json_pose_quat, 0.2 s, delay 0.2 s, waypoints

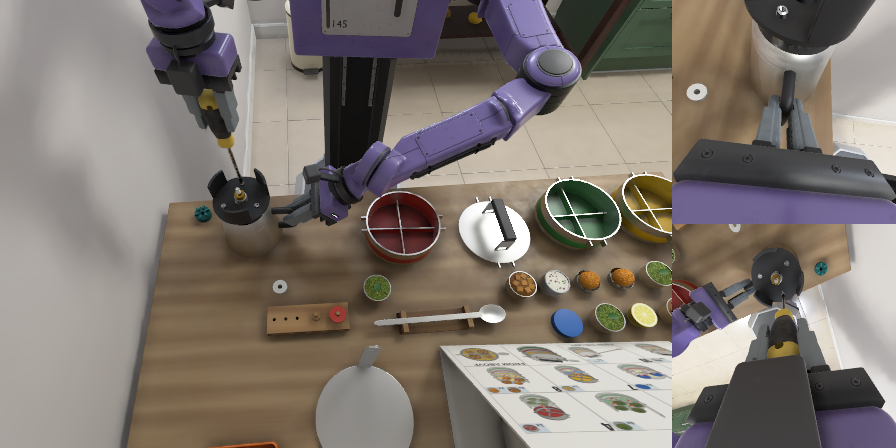R 501 -234 289, 0 0 -100, -12 -99 0, 33. L 526 -143 61, 6 -76 -64, -100 -9 0, 14. Base. Camera 896 -50 674, -50 -1 -87, -3 100 1
{"right": {"position": [0.501, -0.234, 0.289], "rotation": [0.001, -0.998, 0.062, -0.002], "gripper": 0.033}, "left": {"position": [0.526, -0.143, 0.061], "rotation": [0.287, 0.668, -0.613, 0.311], "gripper": 0.014}, "base": [0.000, 0.000, 0.000]}

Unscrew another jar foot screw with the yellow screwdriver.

{"right": {"position": [0.501, -0.234, 0.283], "rotation": [0.002, -0.998, -0.069, -0.001], "gripper": 0.000}, "left": {"position": [0.526, -0.142, 0.062], "rotation": [0.287, 0.667, -0.613, 0.313], "gripper": 0.000}}
